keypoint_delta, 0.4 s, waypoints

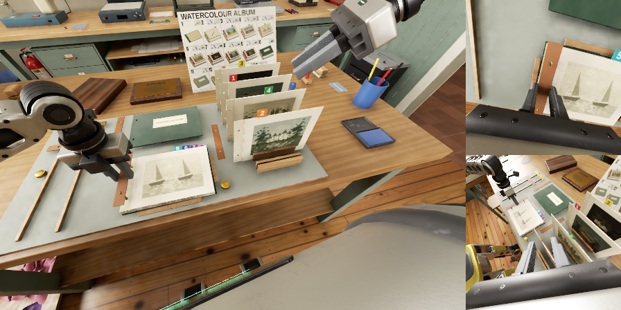R 129 145 329, -70 70 9, 14 0 99, 30. L -283 367 223, 0 100 0, 97 0 24, 23. Base. Head -20 52. Camera 434, 0 79 62, 100 0 0

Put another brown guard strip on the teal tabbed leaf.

R500500500 L500510500478500495522500505 B500500500
